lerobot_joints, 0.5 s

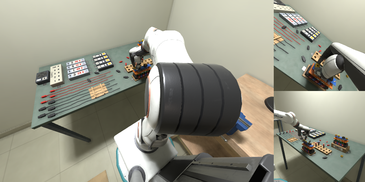R joints 35 -12 120 19 51 -68, 500 -188 127, 3 0 -100, 100 2 3, 7, tips 22 48 176, 22 88 178, 10 64 89, -14 60 80, -31 60 72. Torso joints 351. Base. Camera 3 116 589, 50 -32 -80, -54 -84 0
{"j1.pos": 35.3, "j2.pos": -12.2, "j3.pos": 120.4, "j4.pos": 19.2, "j5.pos": 50.8, "j6.pos": -68.2, "grip.pos": 5, "thumb_x.pos": 21.7, "thumb_y.pos": 47.8, "thumb_z.pos": 176.3, "index_x.pos": 21.7, "index_y.pos": 88.2, "index_z.pos": 177.8, "middle_x.pos": 9.6, "middle_y.pos": 64.1, "middle_z.pos": 88.8, "ring_x.pos": -14.1, "ring_y.pos": 60.3, "ring_z.pos": 79.8, "little_x.pos": -31.3, "little_y.pos": 59.6, "little_z.pos": 72.3, "t1.pos": 350.7, "forward.pos": 0.0, "left.pos": 0.0, "turn_left.pos": 0.0}

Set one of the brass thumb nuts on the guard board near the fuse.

{"j1.pos": 35.4, "j2.pos": -12.0, "j3.pos": 121.2, "j4.pos": 20.0, "j5.pos": 49.8, "j6.pos": -68.8, "grip.pos": 0, "thumb_x.pos": 23.0, "thumb_y.pos": 57.8, "thumb_z.pos": 173.5, "index_x.pos": 22.6, "index_y.pos": 79.3, "index_z.pos": 175.4, "middle_x.pos": 9.5, "middle_y.pos": 64.1, "middle_z.pos": 88.7, "ring_x.pos": -14.7, "ring_y.pos": 59.8, "ring_z.pos": 80.4, "little_x.pos": -30.7, "little_y.pos": 59.6, "little_z.pos": 72.1, "t1.pos": 350.7, "forward.pos": 0.0, "left.pos": 0.0, "turn_left.pos": 0.0}
